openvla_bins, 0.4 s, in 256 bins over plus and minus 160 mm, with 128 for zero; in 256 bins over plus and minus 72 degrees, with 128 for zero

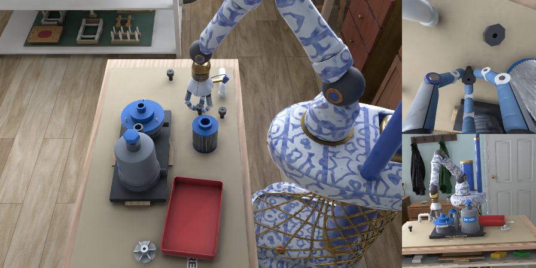R -3 -101 1381, -1 62 79, -28 75 -60, 22, tips 0 -18 146, 15 10 146, -17 10 146. Base. Camera 1874, 0 -62 -78

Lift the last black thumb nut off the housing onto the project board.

128 128 128 128 129 129 47 129 115 133 145 136 136 109 137 138 128 128 128
